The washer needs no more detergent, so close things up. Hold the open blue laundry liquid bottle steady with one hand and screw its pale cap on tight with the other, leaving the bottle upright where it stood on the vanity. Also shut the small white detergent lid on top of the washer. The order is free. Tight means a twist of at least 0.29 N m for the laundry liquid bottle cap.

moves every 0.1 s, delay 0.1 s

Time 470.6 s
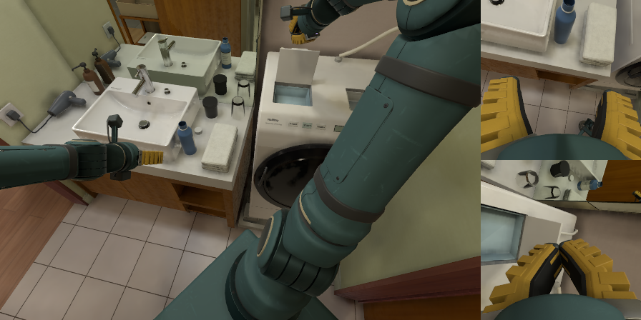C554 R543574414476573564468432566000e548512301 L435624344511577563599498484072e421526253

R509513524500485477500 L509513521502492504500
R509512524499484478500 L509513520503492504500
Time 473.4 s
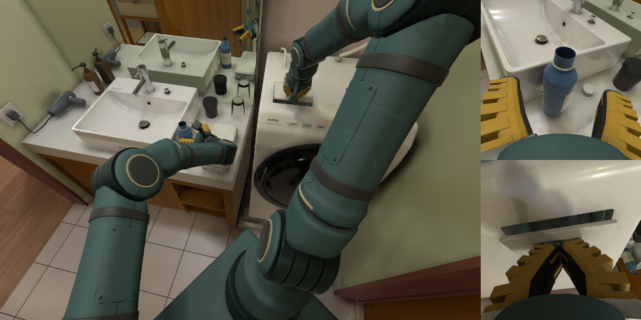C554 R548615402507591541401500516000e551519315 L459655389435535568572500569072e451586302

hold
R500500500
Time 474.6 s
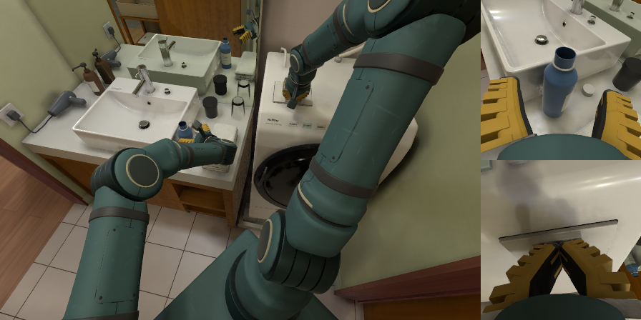C554 R548619402507591541401500516000e551520318 L459655389435535568573500569072e451586302

R500511500
R500512500
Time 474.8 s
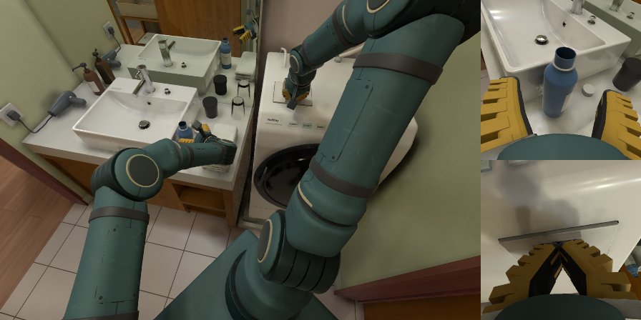C554 R548619402507591541401500516000e551520318 L459655389435535568573500569072e451586302

R500514500
R500514501
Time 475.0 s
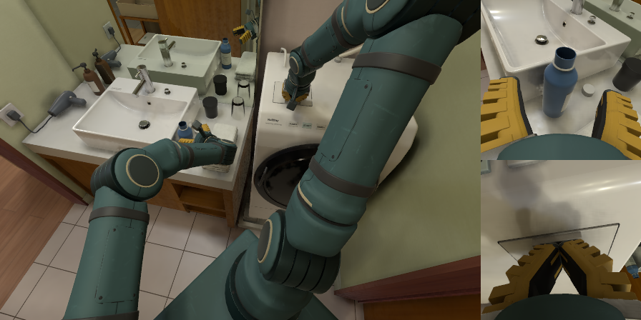C554 R548620402507591541401500516000e551520319 L459655389435535568573500569072e452586302

R500516501
R500518501
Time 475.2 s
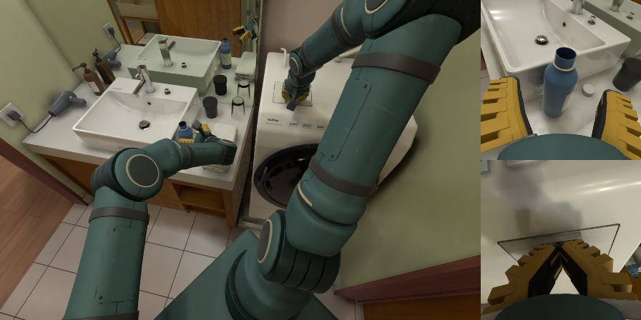C554 R548620402507591541401500516000e551521319 L459655390435535568573500569072e452586302

R500521501
R500523501
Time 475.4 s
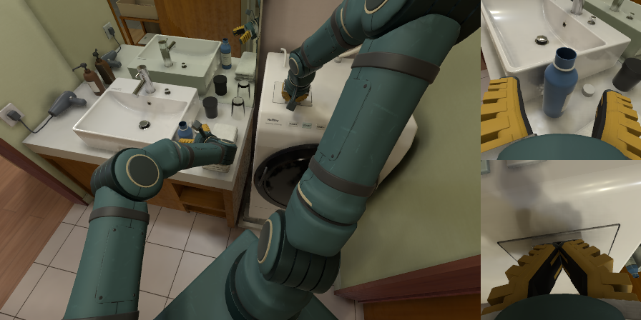C554 R548620403507591541401500516000e551521320 L459655390435535568573500569072e452586303

R500502503500500500500
R500502502499500500500
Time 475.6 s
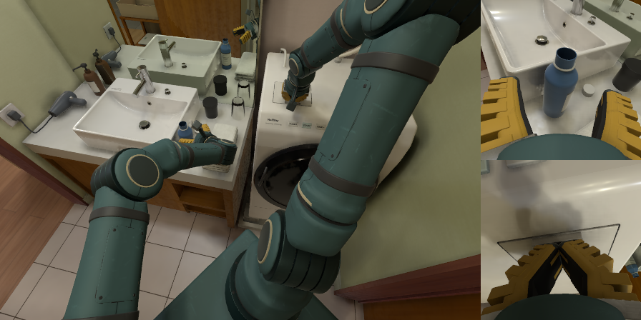C554 R548620402507591541401500516000e551521320 L459655390435535568573500569072e452586303

hold
R500504500
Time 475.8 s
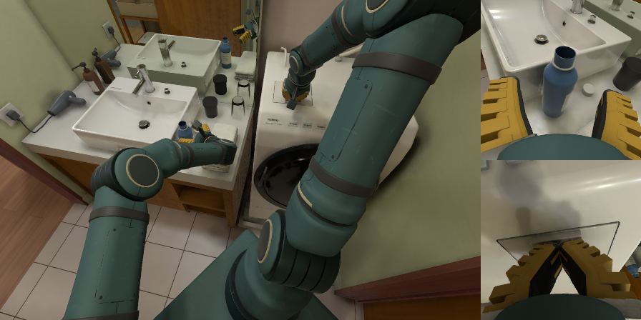C554 R547620402507591541401500516000e551520318 L459655389435535568572500569072e451586302

hold
hold
R500503499 L500501501
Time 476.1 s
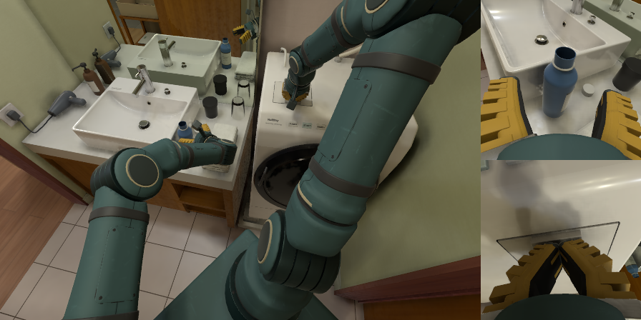C554 R547620402507591541401500516000e551520318 L459655389435535568573500569072e451586302

R498501499 L498502502501500501500
R494498500499500500500 L496504504502500502500
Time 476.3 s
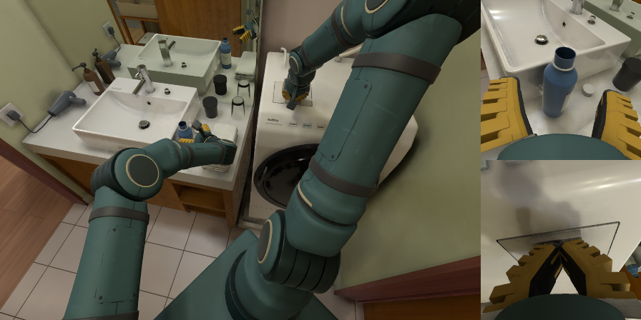C554 R547620402507591541401500516000e550520318 L459655389435535568573500569072e452587302

R486492503499499500500 L493507509505500505500
R479486507499497500540 L489511513507500507500
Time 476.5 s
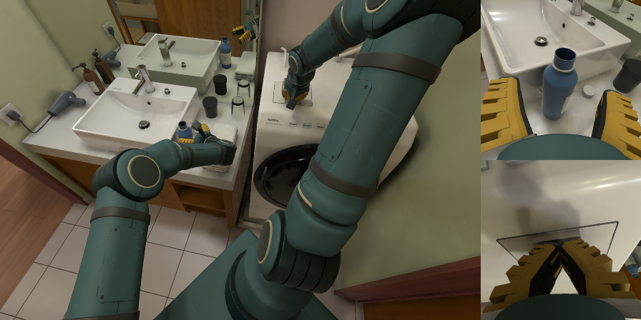C554 R546619402507591540401500516000e550520318 L458656390435533568573500569072e452588302

R469486510498492500540 L487513515508500508500
R459489512497487499540 L486513515509500508500
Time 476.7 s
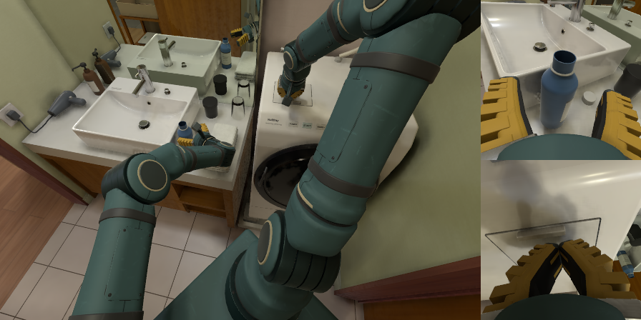C554 R540615404505592540401500513000e549520318 L455659394433524570572500569072e455596303

R449494515496483499540 L488512514507500507500
R445498517496480499540 L490511512505500505500
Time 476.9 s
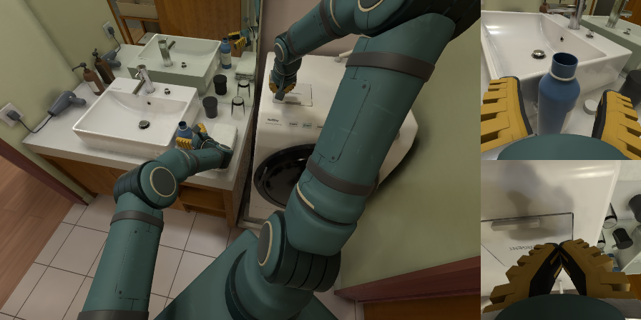C554 R533614406503592538400501505002e548521320 L453661396432517571572500569072e456600303

R444504518497478500526 L492509509
R446509518498477500500 L493508507
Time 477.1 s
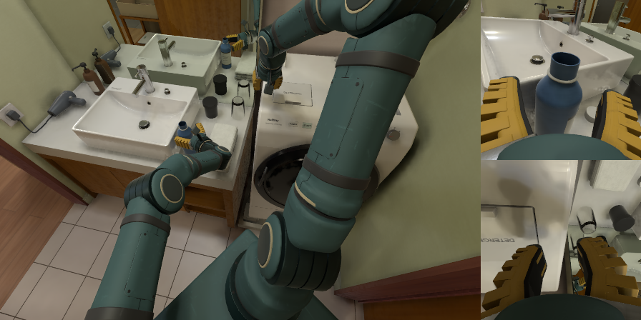C554 R521613410498594535401502490041e546523324 L450663399431512572572500569072e458606302

R451517518498478500500 L493507507
R452525518499478501500e492531535 L493507506
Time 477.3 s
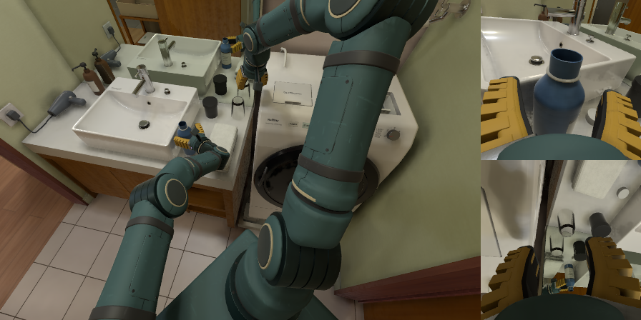C554 R506616415491594532405502468050e542530335 L448665401431511572572500569072e460611302

R456532519500478501500 L494507506
R458535519500478501500 L495506505
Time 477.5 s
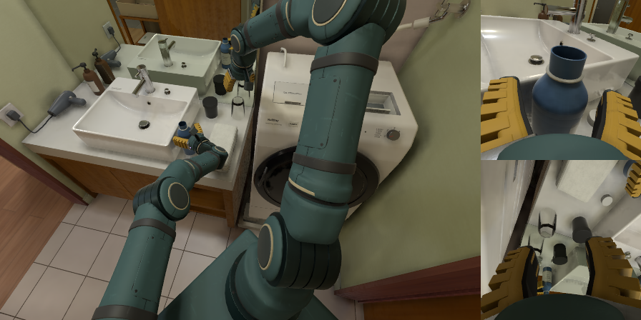C554 R498620418487595530410501456050e542534338 L447666402431511572572500569072e460612301

R456537519500477502500 L497504503
R457538519501478502500 L498502502501500500469
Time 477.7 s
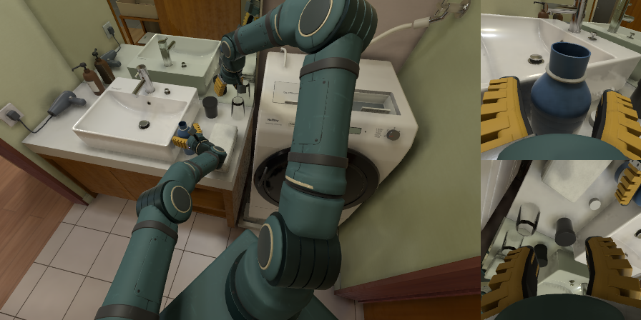C554 R489628422481595526419500442050e539543346 L446668403431511572572500569072e460615301

R459539518502479502500 L499501501
R462539517503481502500
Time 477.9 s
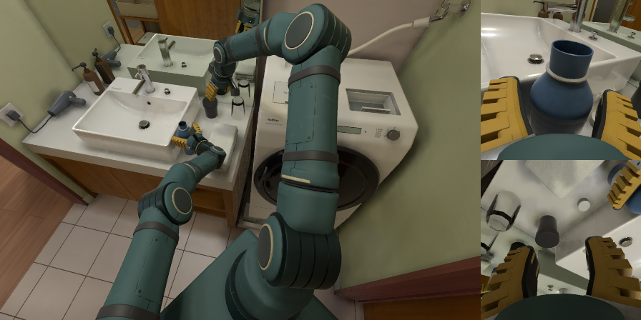C554 R479636426476594523430499429050e535553353 L446668404431511572572500569072e461616301

R467539514503487502500
R472541511502491502500
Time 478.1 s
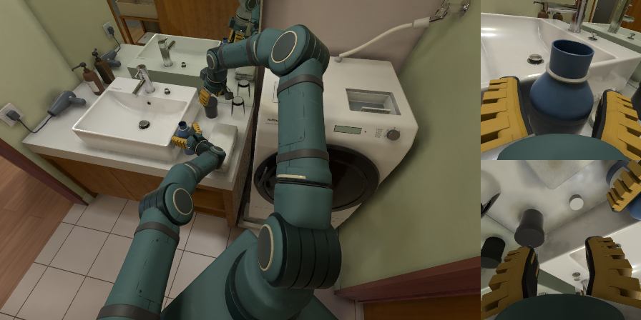C554 R471645430471594520441499419050e531563358 L446668404431510572572500569071e461617300

R478542508
R484543505
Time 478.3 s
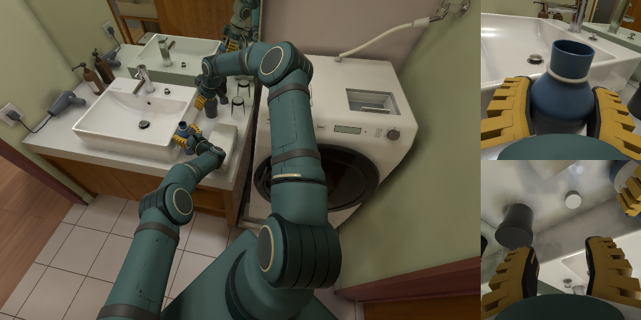C554 R463656433468593519448499415050e524577363 L446668404431510572572500569057e461617300

R488540501501500500500
R489538498
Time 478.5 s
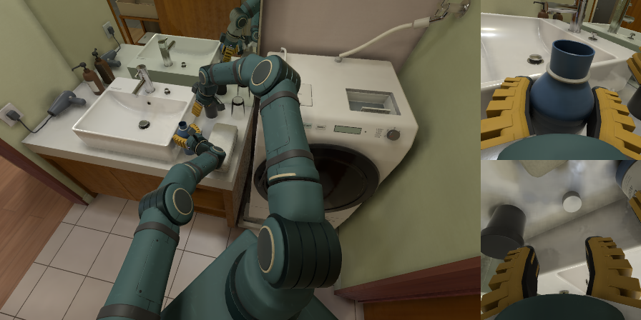C554 R461663433468593519448499415050e522581363 L446668404431510572572500569057e461617300

R492532497
R495527496
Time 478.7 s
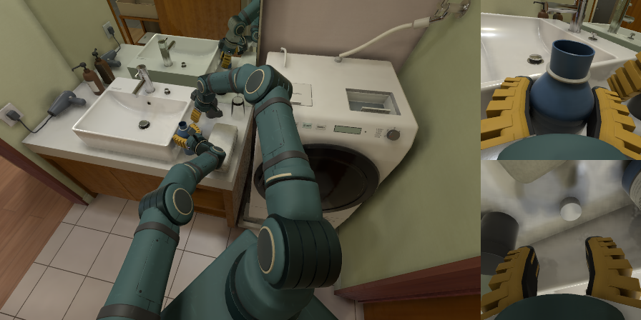C554 R457673433468593519448500414050e518589364 L446668404431510572572499569057e461617300

R497517497
R498510498
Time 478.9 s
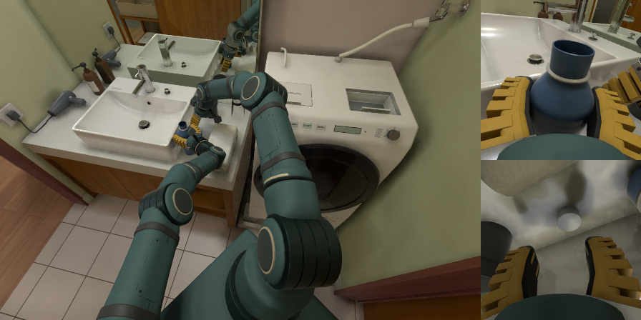C554 R457678432468593519448500414050e517591364 L446668404431510572572500569057e461617300

R499505499
hold
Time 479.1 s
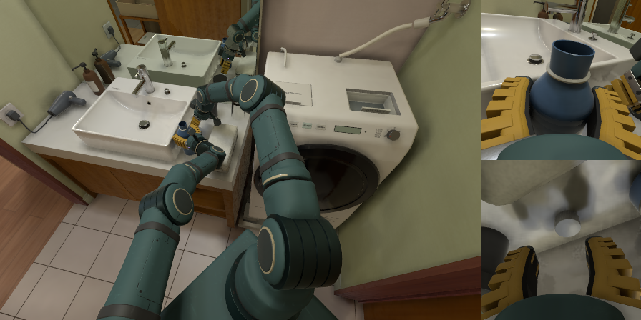C554 R456680432468593519448500414050e516593364 L446668404431510572572499569057e461617300

hold
hold
R499502500
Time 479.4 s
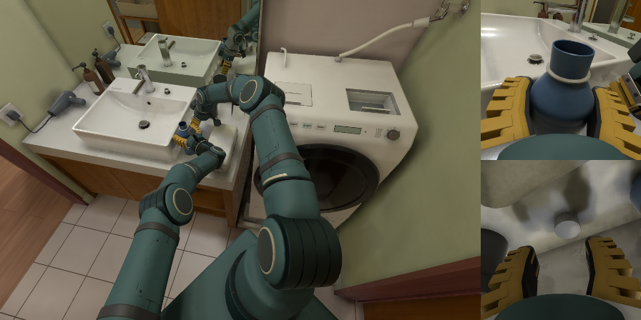C554 R456680432468593519448500414050e516593364 L446668404431510572572499569057e461617300

R498506499e500506500
R495512498e498512500
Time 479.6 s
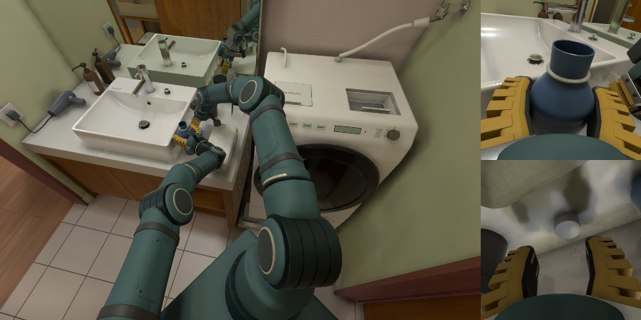C554 R456681432468593519448500414050e516593364 L446668404431510572572499569057e461617300

R494515498
R495515498
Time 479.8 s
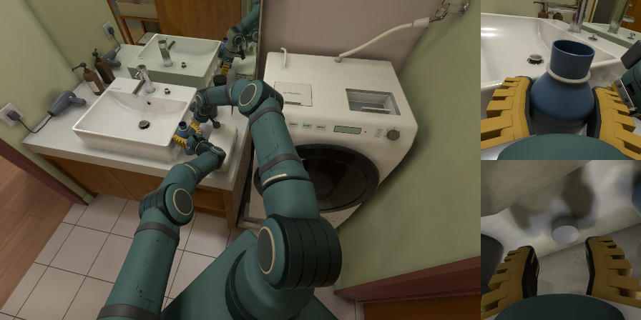C554 R455684431468593519448500414050e516596364 L446668404431510572572500569057e461617300

R496515498
R498514500
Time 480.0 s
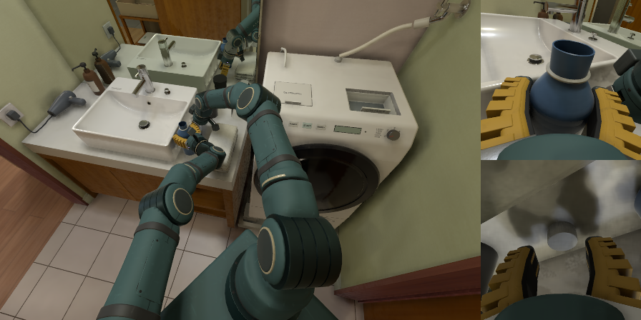C554 R454687431468593519448500414050e515598364 L446668404431510572572499569057e461617300

R499512500
R501508500
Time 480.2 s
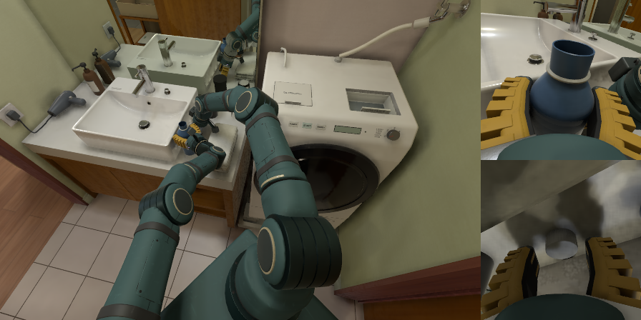C554 R453691431468593519448500414050e513602364 L446668404431510572572500569057e461617300

R501504500
R500502500
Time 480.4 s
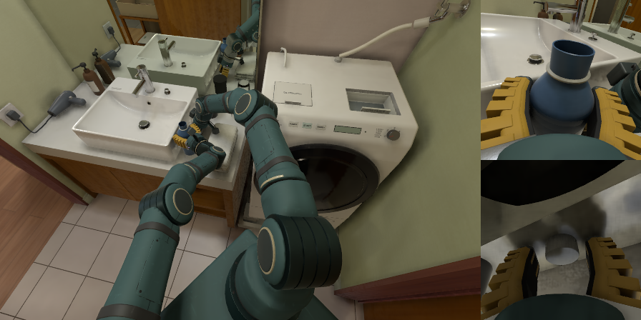C554 R453692431468593519448500414050e513603364 L446668404431510572572500569057e461617300

hold
hold
